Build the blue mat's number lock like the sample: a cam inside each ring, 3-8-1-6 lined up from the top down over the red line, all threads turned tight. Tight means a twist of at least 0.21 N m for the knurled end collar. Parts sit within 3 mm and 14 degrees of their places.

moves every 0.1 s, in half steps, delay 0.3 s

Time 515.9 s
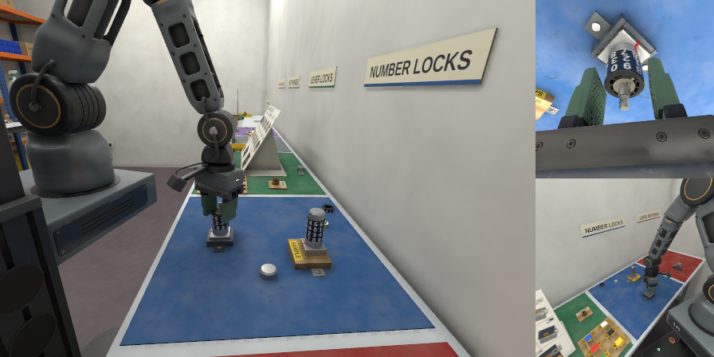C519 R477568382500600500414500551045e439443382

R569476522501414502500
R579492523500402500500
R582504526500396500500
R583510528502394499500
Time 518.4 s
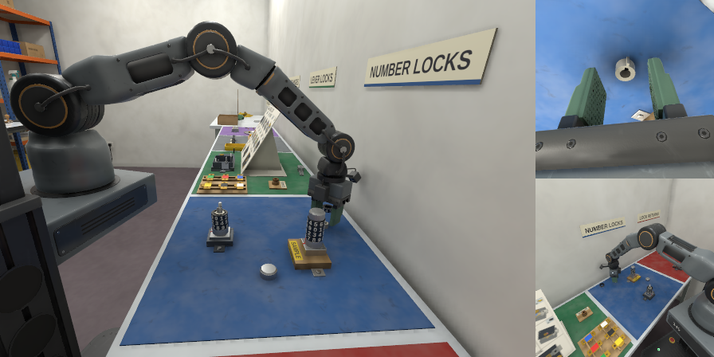C519 R544578403500600500573500431045e473483393

R500512500502500499460
R500504500500500500466
R500500500
hold
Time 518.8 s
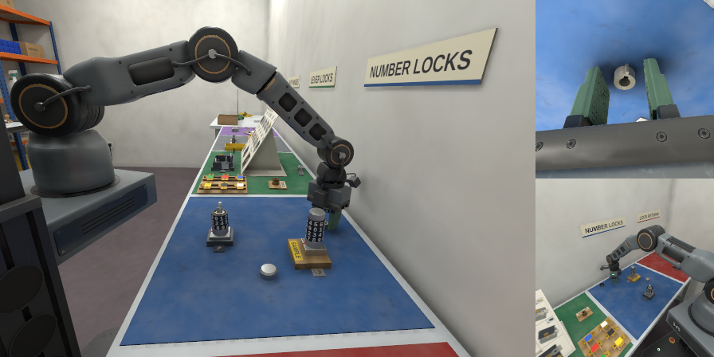C519 R544582403500600500571500430034e474486393

hold
R498496501
R496476500500506500500
R489452497500516500500
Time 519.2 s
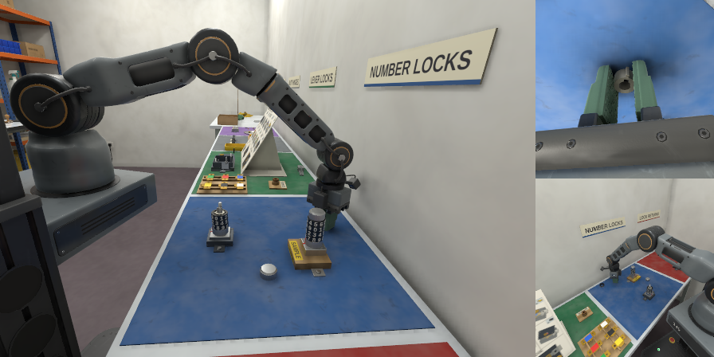C519 R544582403500600500571500430019e474486393

R467436489501548502500
R445434482501582502500
R431442478498602501500
R428454476498608501500
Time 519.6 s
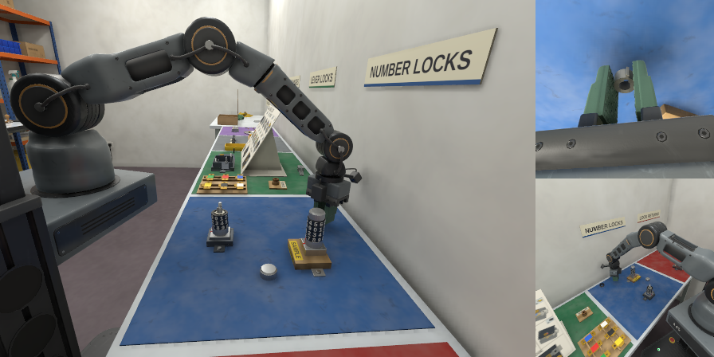C519 R542576402501600500565500424019e472482392

R425464475499610503500
R425470475501612502500
R426474477498612501500
R426476477498610501500
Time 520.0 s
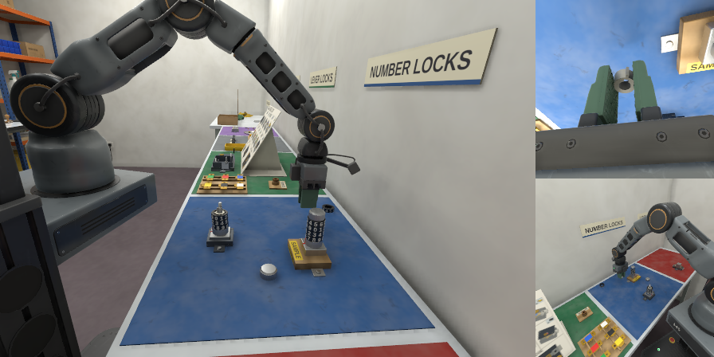C519 R528565398501600500497500400019e463465390

R426476477498610501500
R426478477501610502500
R426482477501610502500
R428484476498610501500
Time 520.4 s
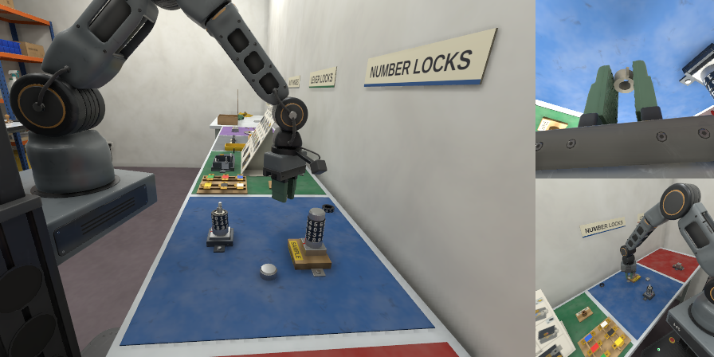C519 R512559393501600500426500433019e452453387

R428486476498612501500
R429488477500608500500
R432490480500600500500
R439492481499592503500
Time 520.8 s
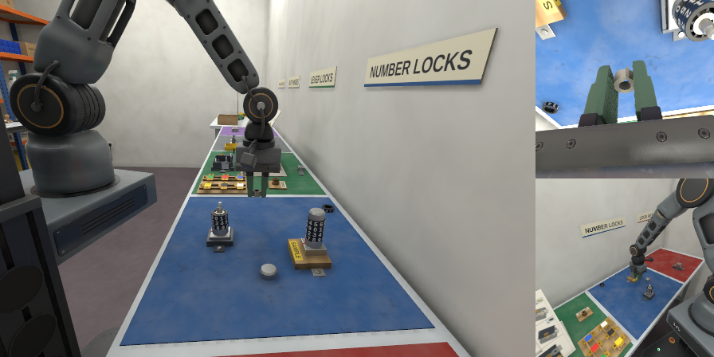C519 R498556388500600500400500497019e441444385

R450498484499578503500
R458504486498564501500
R467510490500546500500
R478512494500530500500
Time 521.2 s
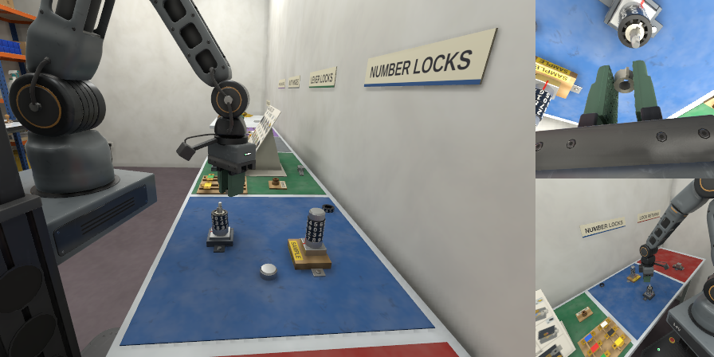C519 R483554383500600500429500570019e430439383

R491510496500516500500
hold
hold
hold
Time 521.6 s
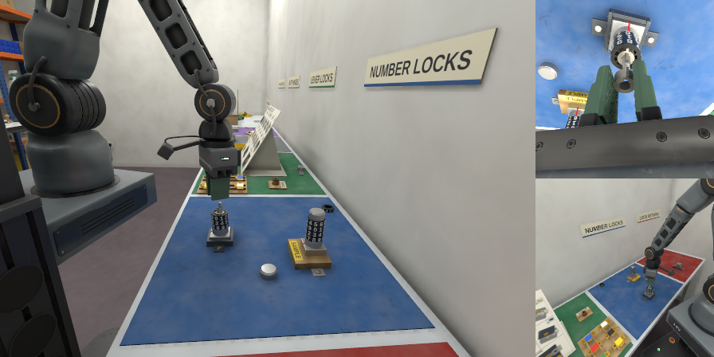C519 R477556382500600500452500587019e427437382

R502504504
R505508504500498500500
R505508504
R504508503500498500500
R501514502
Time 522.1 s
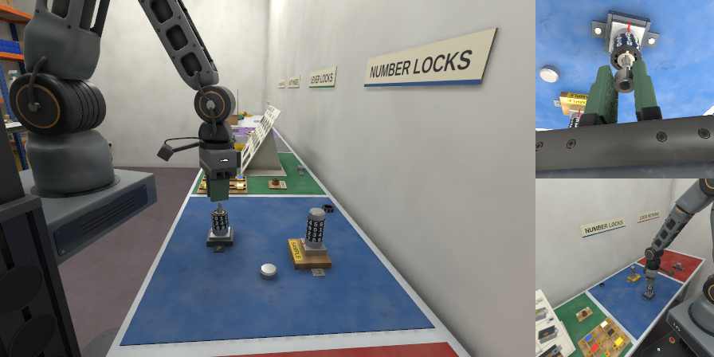C519 R477557382500600500454500589019e428438382

R501520502
R501520502
R500518500
R500514500
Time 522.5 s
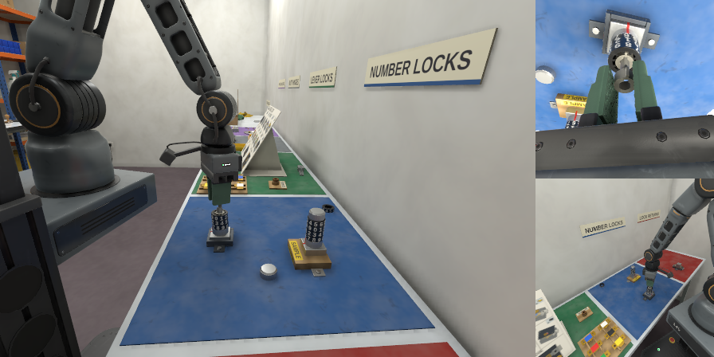C519 R477559382500600500452500588019e430439382

R500510500
R500506500
hold
hold
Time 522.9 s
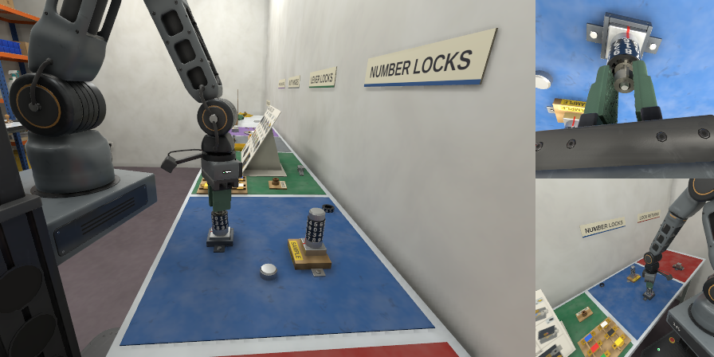C519 R478563382500600500453500588019e434440382

hold
R500508500
R500514500500500500511
hold
R499504498
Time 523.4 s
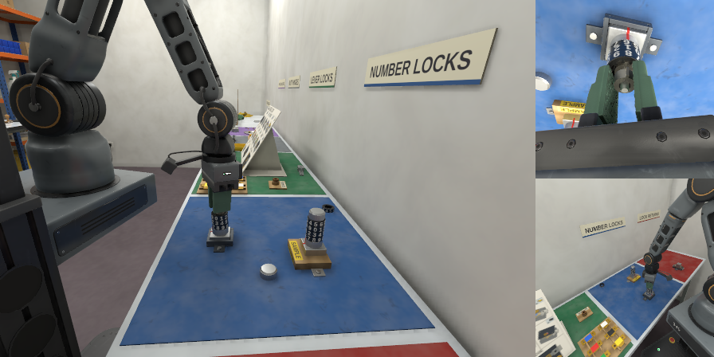C519 R478563382500600500453500588019e435441382

hold
hold
hold
R501496502500498500528
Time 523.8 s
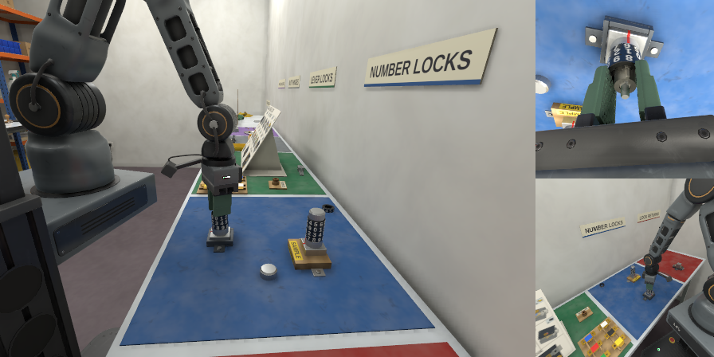C519 R478565382500600500452500588023e437442382

R507478505500492500500
R520460512500480500500
R548462531500450500500
R579476548500418500500
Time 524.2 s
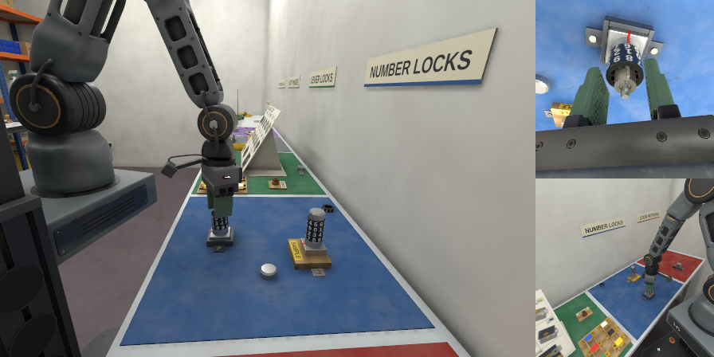C519 R478565382500600500452500587043e437442382

R599492560500398500500
R602502563500392500500
R603510565502390499500
R603516565503392501500
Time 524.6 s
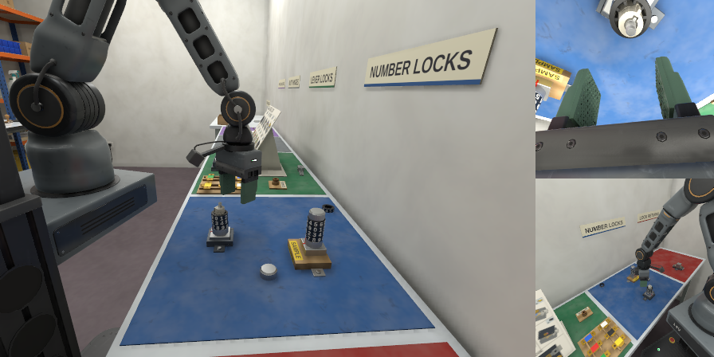C519 R490558390500600500419500559058e436441385

R603520565502390499500
R603524565502390499500
R602526563502390499500
R602530563502392499500
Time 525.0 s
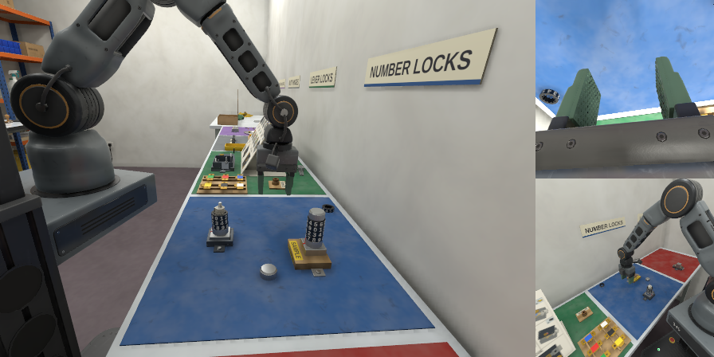C519 R511560403499600500401499484058e450451391

R602536563502392499500
R599540560502398499500
R585544552502410499500
R569544542501426497500
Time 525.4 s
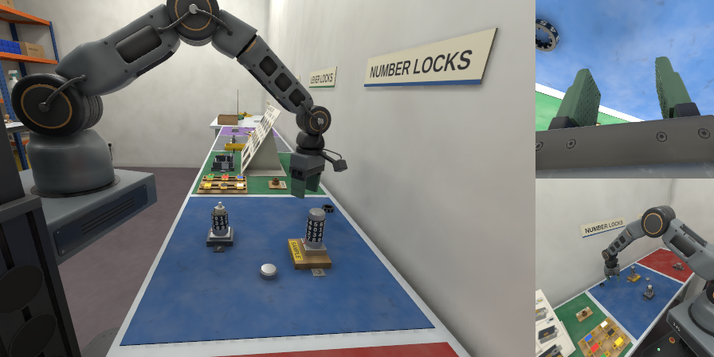C519 R533565416499600500442500418058e463467398

R547542527501450497500
R526538515502472499500
R512524505502488499500
hold
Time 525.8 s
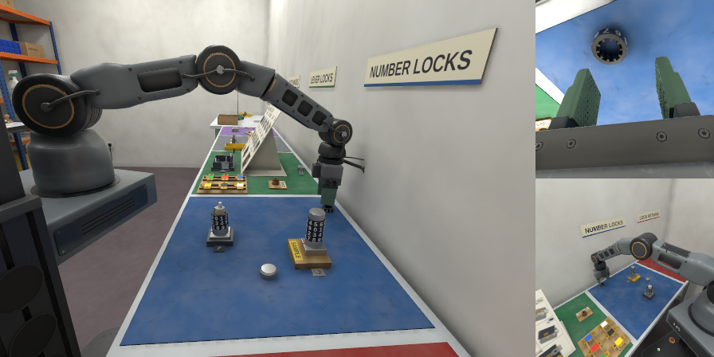C519 R548573426499600500495500400058e473491404

R502500499
R500500500
R501502502500498500500
R500508504500490500500
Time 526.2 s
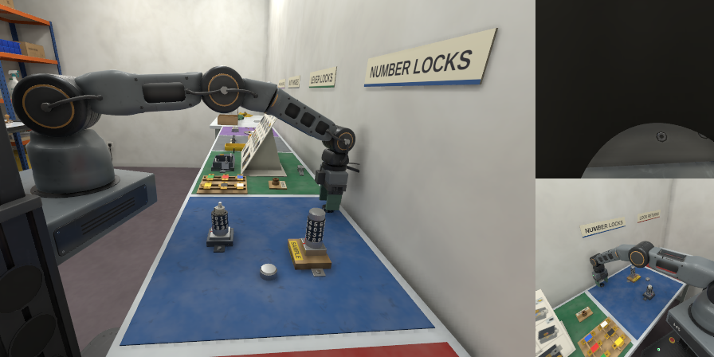C519 R551578428500600500508500400058e475501405

R499516507500482500485
R501520506500486500500
R499520503500494500460
R500512500500498500460
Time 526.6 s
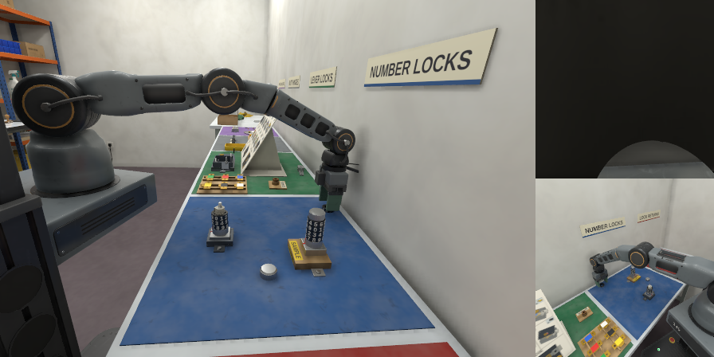C519 R552579428500600500513500401058e475502405

R500504500500500500460
R500500500500500500460
R500500500500500500462
hold
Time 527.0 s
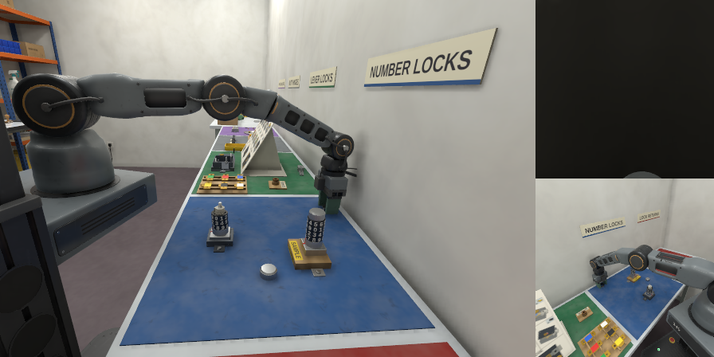C519 R552582429500600500518500402042e475505405

R500496500
R496476497
R490454494500502500500
R471438480500506500500
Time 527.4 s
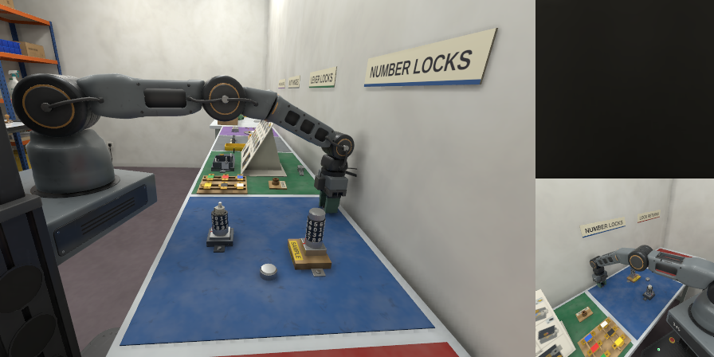C519 R552582429500600500518500402034e475505405

R447434465500508500500
R426436452500512500500
R413444445498514501500
R406454440499514503500
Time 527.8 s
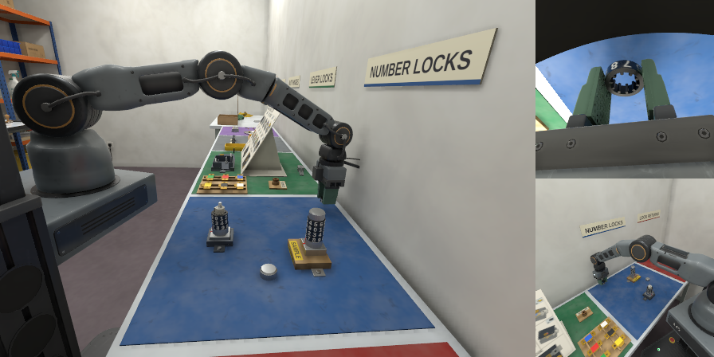C519 R548573426500600500515500401034e474494404

R403462439499514503500
R404466436500516500500
R404470436498516501500
R402472437499516503500
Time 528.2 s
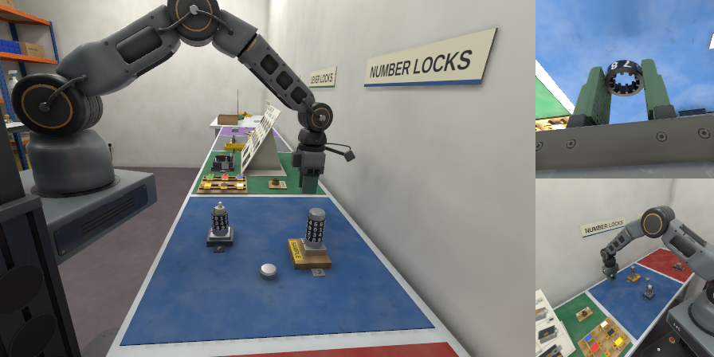C519 R529562415500600500506500400034e463467398

R402474437499516503500
R401478435500514500500
R402482437500514500500
R409486442499514503500
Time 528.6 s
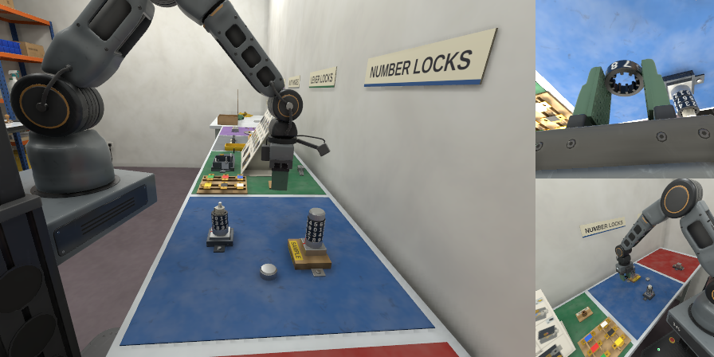C519 R509555402500600500494500400034e449451392

R421490447499512503500
R434496454498510501500
R444504464498510501500
R463514477
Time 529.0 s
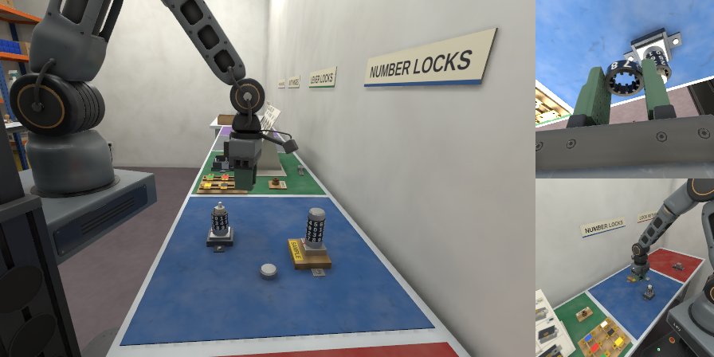C519 R491552391501600500485501401034e434440385

R482520487
R494516494500502500500
hold
hold
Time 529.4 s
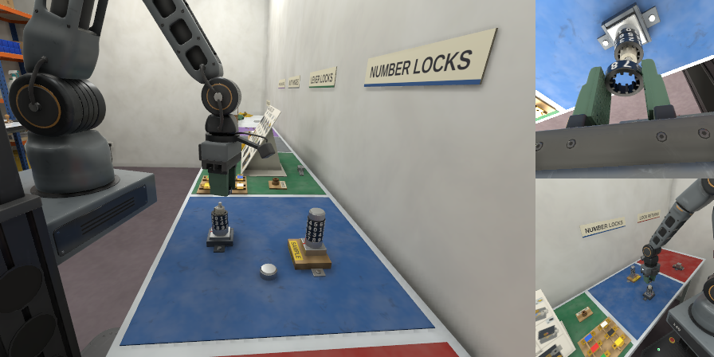C519 R479554383500600500479500402034e427437383

hold
R498504501
R496506502
R494508501
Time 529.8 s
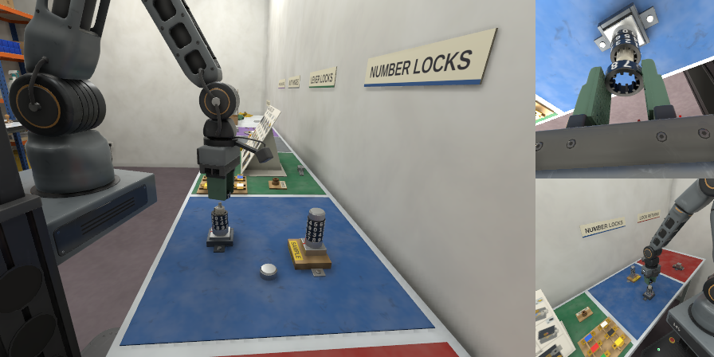C519 R479555382500600500478500402034e428438382

R494510501
R496516500
R498522501
R500524500
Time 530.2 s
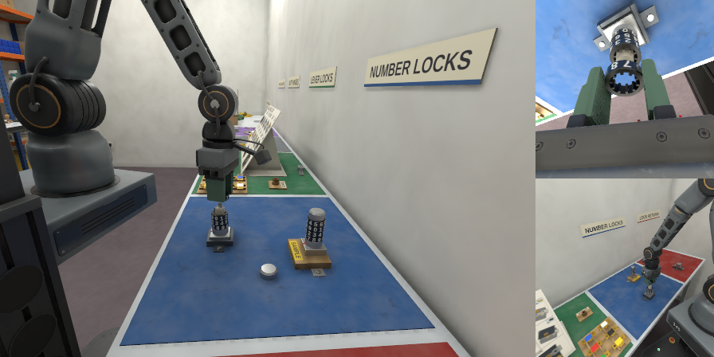C519 R478556382500600500478500402034e428438383

R500522500
R500518500
R500512500
R500506500
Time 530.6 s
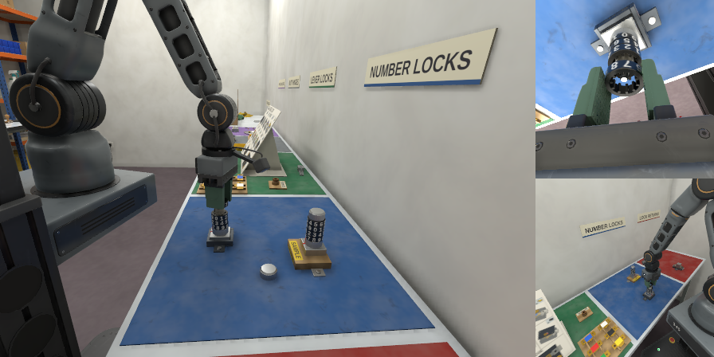C519 R477560382500600500478500402034e432439383

hold
hold
R500508500
R500514500500500500511
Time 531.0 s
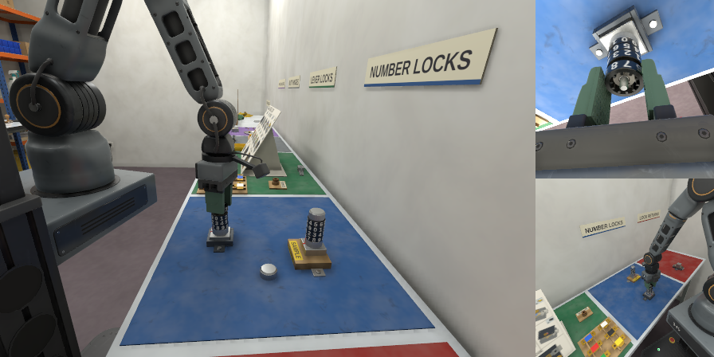C519 R477563382500600500478500402034e435441382

R500512500
hold
hold
hold
hold
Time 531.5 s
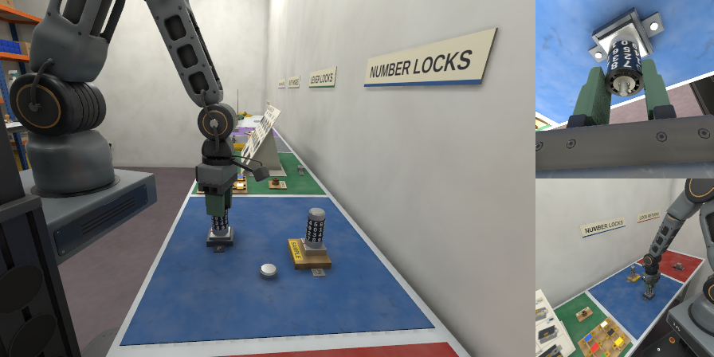C519 R478565382500600500478500402034e436441382

R500496500500498500511
R504478495500494500500
R510460490500488500500
R531462469500464500500
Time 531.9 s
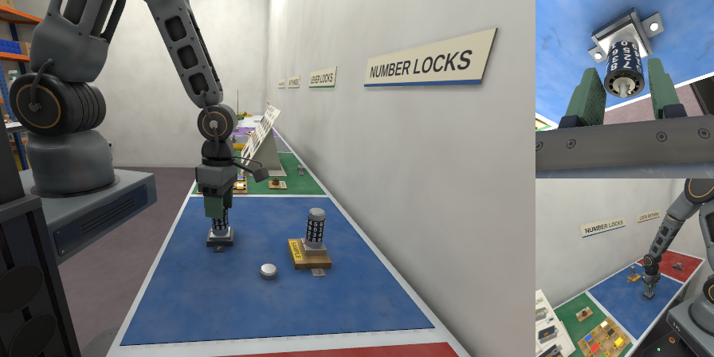C519 R477565382500600500478500402045e437442382

R554480448500436500500
R571506430501418502500
R578528421500408500500
R576544422502408499500
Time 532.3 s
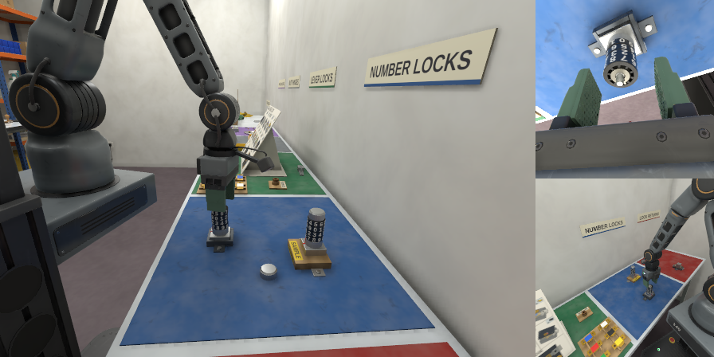C519 R480559379500600500491500400056e433440381

R572554427502412499500
R559558441499428498500
R544558456499444498500
R529552473499464498500
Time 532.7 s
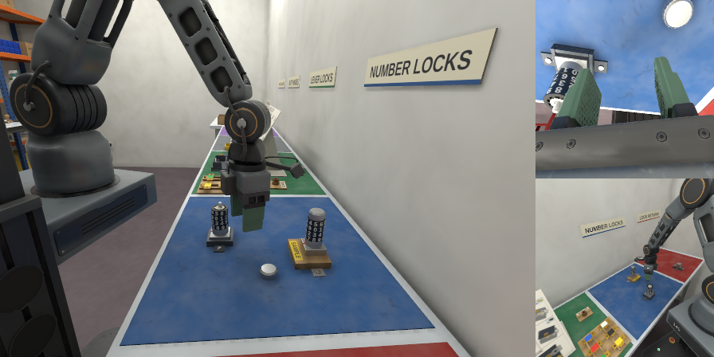C519 R496563364500600501551501414056e445447374

R515542485499482498500
R504524495
hold
hold
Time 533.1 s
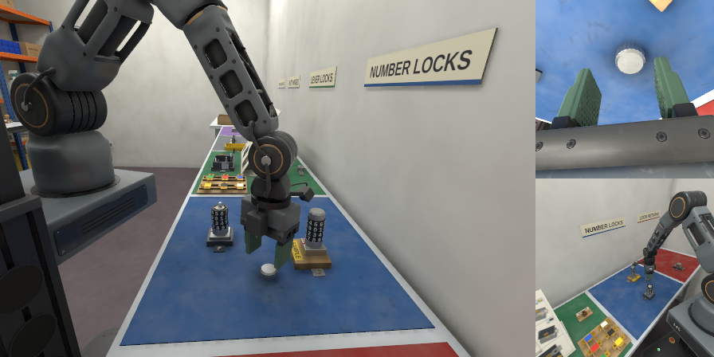C519 R506575354500600501582501442056e456458367

R498500501
R500502500
R500512500
R499522503500500500484
R499524503
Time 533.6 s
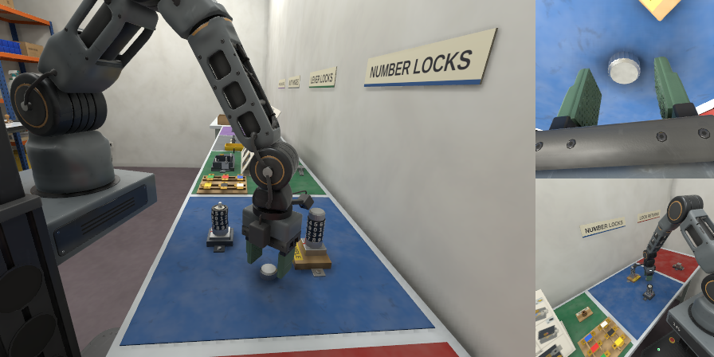C519 R506578353500600500583500445056e458460366

R498520501500500500460
R500512500500500500460
R500506500500500500460
R500500500500500500460
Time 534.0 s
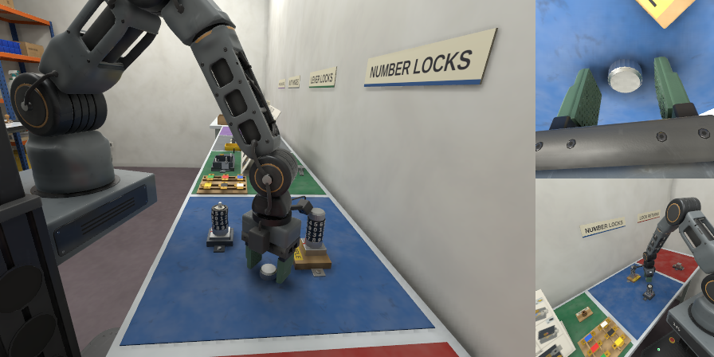C519 R506581353500600500583500445056e459462366

R498500501500500500462
hold
R500496500
R500476500500498500500
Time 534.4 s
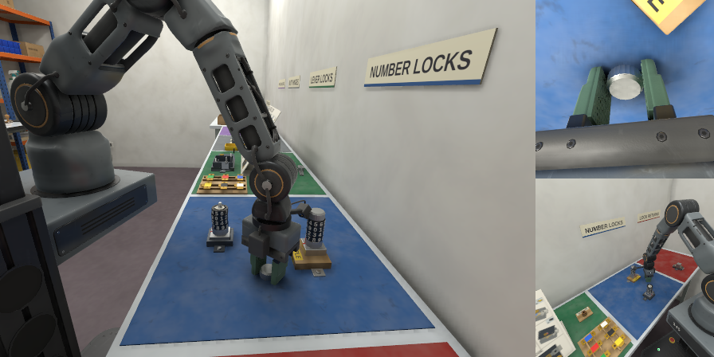C519 R506583353500600500583500445032e460464366

R496454502500494500500
R487428514500476500500
R474412528500452500500
R458416541500428500500
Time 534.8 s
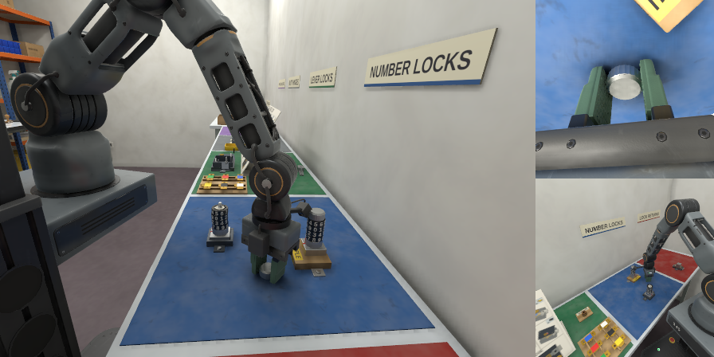C519 R506581353500600500583500445032e459462366

R447430549501410502500
R442446557501400502500
R440458558500396500500
R441468555502398499500
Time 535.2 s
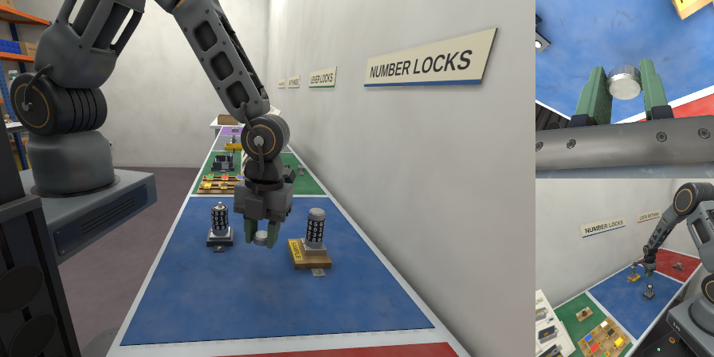C519 R501565359501600500596499474032e448450371

R445476553503402501500
R450484550501410502500
R454490545500418500500
R461496537500432500500
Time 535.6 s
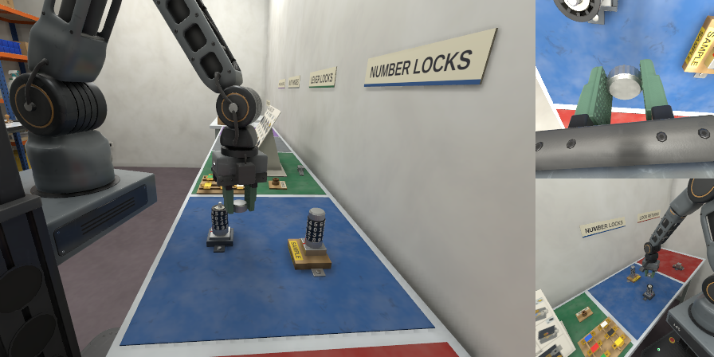C519 R490556369501600500593500537032e435441378

R468502529501446502500
R477510521501460502500
R485514515502474499500
R490510507502486499500
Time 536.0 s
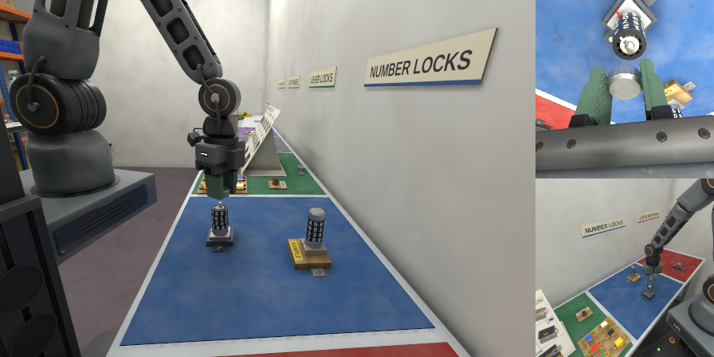C519 R478553380500600500548500588032e426437382

R497504504
hold
R502500499
hold
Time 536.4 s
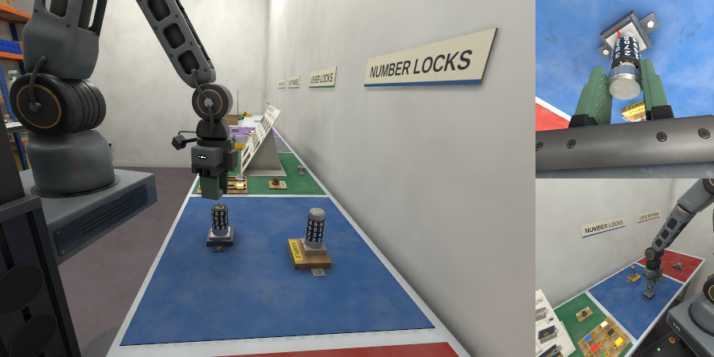C519 R475556383500600500528500596032e426437383

R505502497
R512506498
R514508497
R512510498
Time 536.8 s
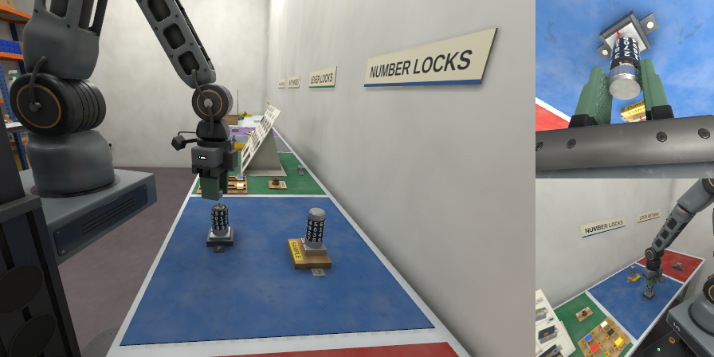C519 R475556383500600501528499596032e426437383

R508512498
R504514498
R500512500
R500510500
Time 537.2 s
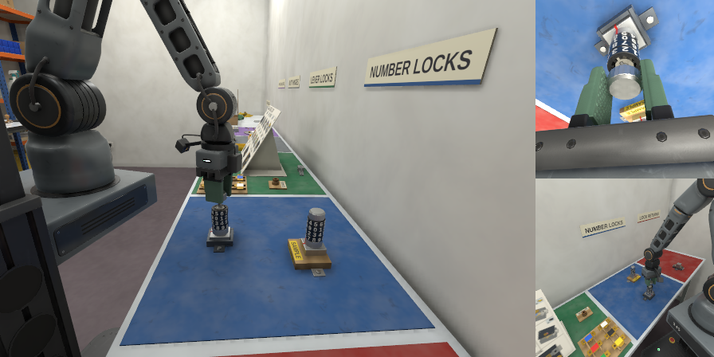C519 R477557383500600501528500596032e429438383

hold
hold
hold
R500502500498550501500
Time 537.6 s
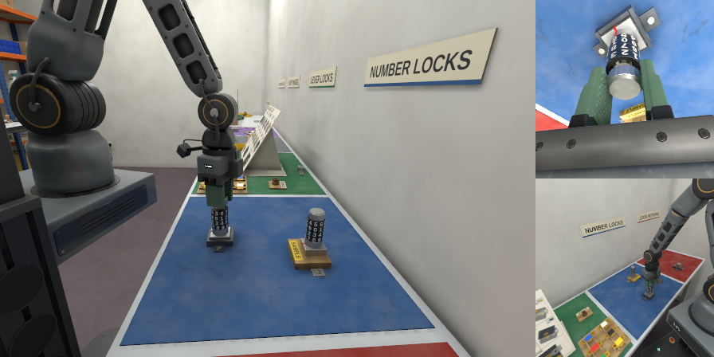C519 R478560383500600500528500596032e432439382

R500506500498598501500
R500506500498620501500
R500504500500622500500
R500502500500622500500
